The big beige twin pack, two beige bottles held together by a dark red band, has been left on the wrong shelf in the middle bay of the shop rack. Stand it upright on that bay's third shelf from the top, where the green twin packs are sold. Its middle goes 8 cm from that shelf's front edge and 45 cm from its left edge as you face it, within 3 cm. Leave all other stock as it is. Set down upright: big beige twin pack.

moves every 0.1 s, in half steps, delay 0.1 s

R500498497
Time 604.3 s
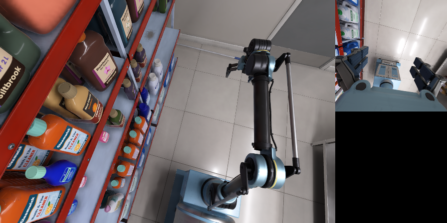C570 R606725386500600500596500472120

R496494496501498501500
R488490492504496501500
R475480485509492505500
R461470477516488509500
R448458468520484514500
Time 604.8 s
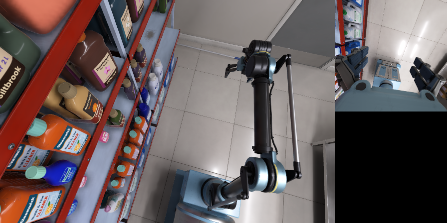C570 R602722384497600504597504477120

R435450461525480515500
R428446460526476516500
R427446458526476516500
R427446458527476518500
R427444458527476518500
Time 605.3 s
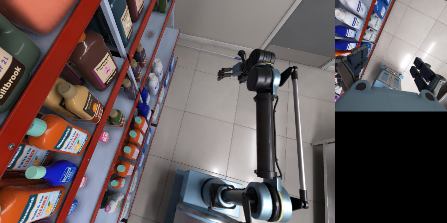C570 R585709374481595524598520499120

R428444457527476518500
R427444458526476519495
R427444458526476519500
R427446458527476518491
R426446456529476519500
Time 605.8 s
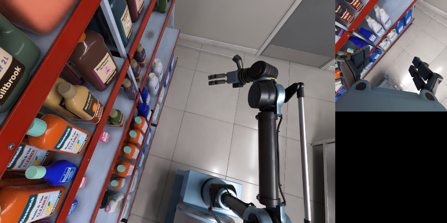C570 R566695364459583539591532526113

R426444456528476520494
R427442458526476519500
R427444458527476518494
R425444457527476518500
R426444456526476519495
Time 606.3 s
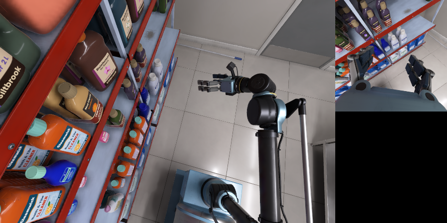C570 R547681353438564546577536553098

R425444457526476519500
R426444456529474519500
R426444456529474519500
R426444456526476519500
R426444456526476519500
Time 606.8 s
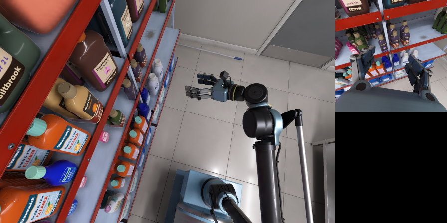C570 R528666342420541543557530576093

R426444456527474518500
R426444456527474518500
R426444456526474519500
R424442453528474520500
R421442453527476518500
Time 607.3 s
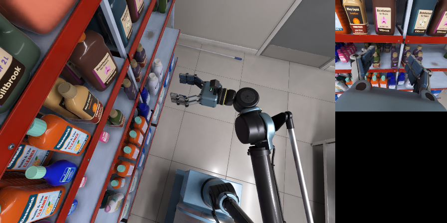C570 R509652330407519531534517592093

R418442453525478518500
R414442452522480515500
R411444452516484512500
R408446452512488508500
R405450455507492504500
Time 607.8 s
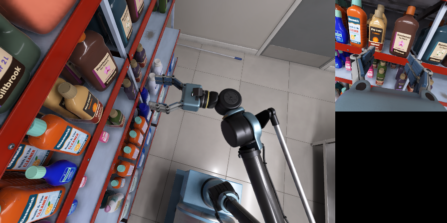C570 R487637318402502517517502598093

R401454456503496503500
R398460459
R397466461
R403474466
R414482474
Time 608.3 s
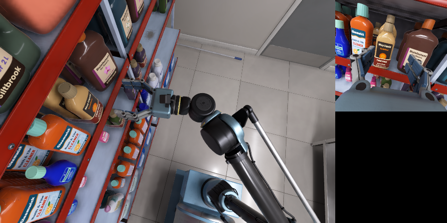C570 R461627308401501515515500599093

R434490482
R457496490
R477498492
R487498496
hold
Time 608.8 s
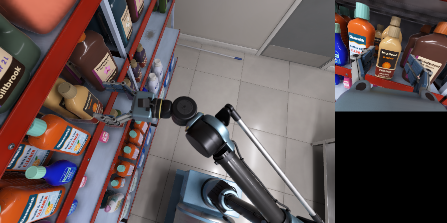C570 R449625305401500515515500599093

hold
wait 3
R496498493
hold
hold
hold
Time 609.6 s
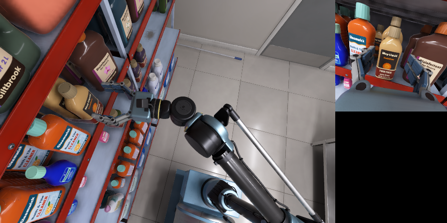C570 R448625305401500515515500599093

R496498496
R489500498
R479502499
R462504503
R449504504
R439502506
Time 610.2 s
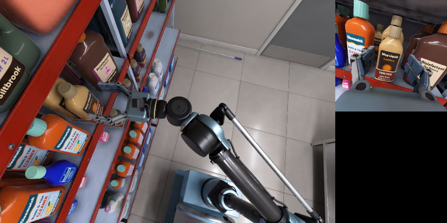C570 R444626305401500515515500599093

R439500506
R442500506
R446500505
R453500503
R463498501
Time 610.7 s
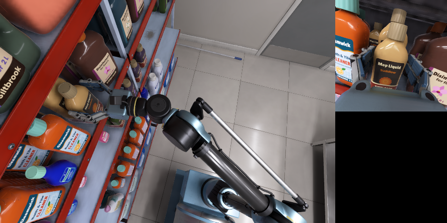C570 R429626307401500515515500599093

R473498502
R479498499
R487498499
R494498497
hold
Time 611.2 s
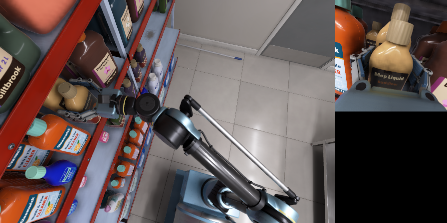C570 R422626308401500515515500599093

R498500496500500500467
hold
hold
hold
hold
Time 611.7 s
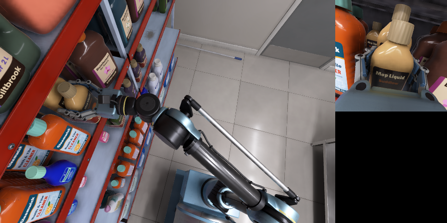C570 R422626308401500515515500599083

hold
R496496499
R496490499
R496480499
R499468499
R501466496
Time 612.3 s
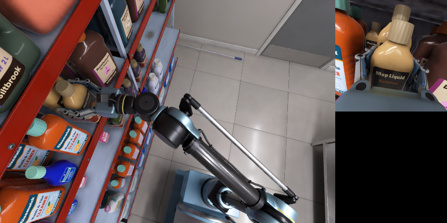C570 R422625309401501515515500599083

R500466494
R498474496
hold
hold
hold
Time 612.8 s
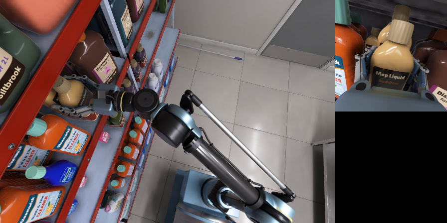C570 R422620309401501515515500599083

hold
hold
R500492494502500504500
hold
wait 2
R508492494
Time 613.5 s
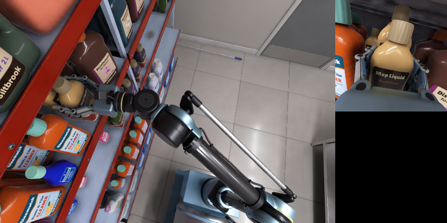C570 R422620308401500515515500599083

R521492492
R541492489
R556492487
R573492484
R582492483
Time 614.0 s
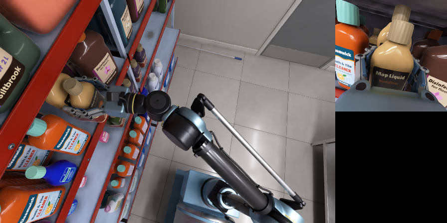C570 R432620307401500515515500599083

R586494482
R584496480
R583504476
R577514471
R564526467500502503500
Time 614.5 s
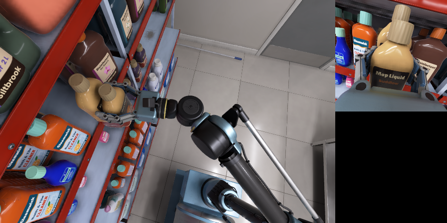C570 R455622303401500515515500599083

R548538463
R530556457501504501500
R514570450501504501500
R498580446500504500500
R490584447500504500500
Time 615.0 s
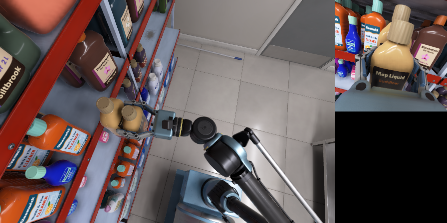C570 R465638293402499518518500598083

R484586447
R484586447500502500500
R484586447500504500500
R484586447500504500500
R484586447500502500500
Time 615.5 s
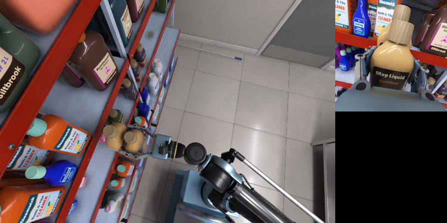C570 R462663279403499522522500597083

R484586447500502500500
R483586448501504501500
R480584448
R472578454500502500500
R462570462500502500500
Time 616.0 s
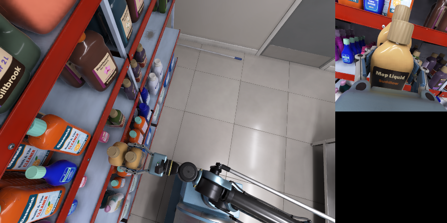C570 R457688266403499526526500597083

R448558473500502500500
R439544484
R426528497
R421516508501500501500
R420504515
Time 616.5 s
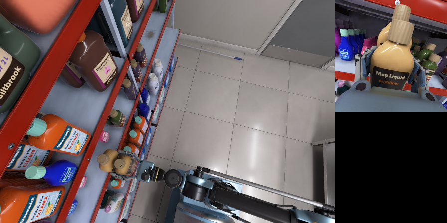C570 R442703262404500528528500596083

R421496517
R421492519
R421490519
R423490521
R424490519
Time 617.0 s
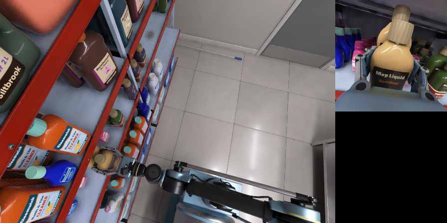C570 R420704268404500528528500596083

R433492519
R444494516
R462502511
R476510505
R492512500
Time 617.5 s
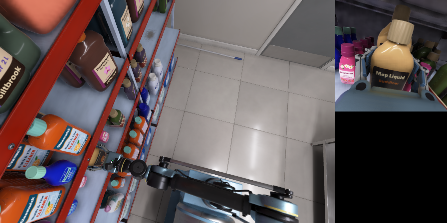C570 R405705272404500528528500596083

R497512497
R501510499
R500508497
hold
hold
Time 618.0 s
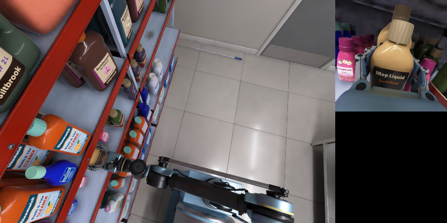C570 R405710273404499527527500596083

hold
R498502496500502497517
hold
R497500494
hold
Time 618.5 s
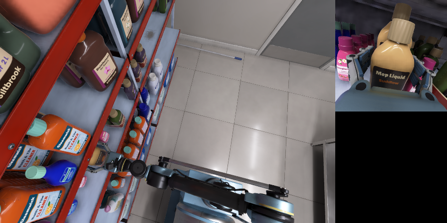C570 R405710273404500528528500596100

R500500497
R507500496
R520500491
R538498486
R556498481
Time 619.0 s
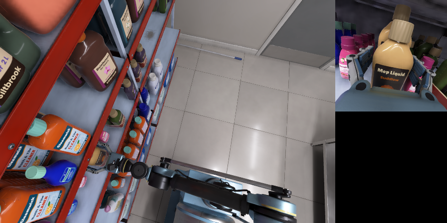C570 R408710272404500528528500596100

R576498475
R588500470
R592500469
R590500469
R578500472
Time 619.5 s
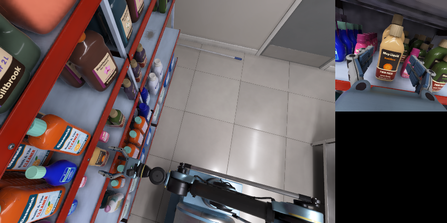C570 R430710266404500528528500596100

R563500477
R543498483
R527500489
R510500493
hold
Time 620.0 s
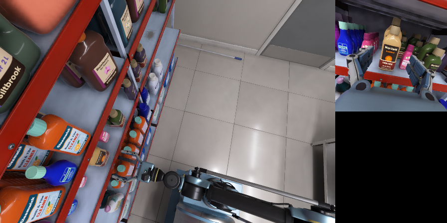C570 R443710262404500528528500596100

R497498497
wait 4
R499500499
hold
hold
hold
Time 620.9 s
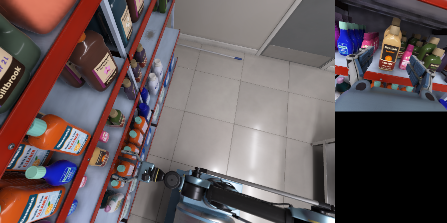C570 R443710262404500528528500596100

hold
hold
hold
hold
hold
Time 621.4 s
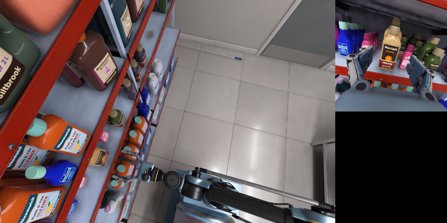C570 R443710262404500528528500596100

hold
hold
hold
hold
hold
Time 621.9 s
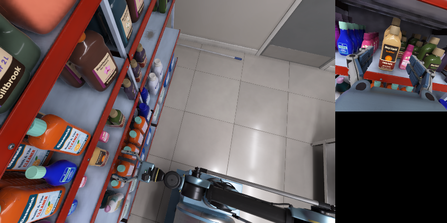C570 R443710262404500528528500596100

done
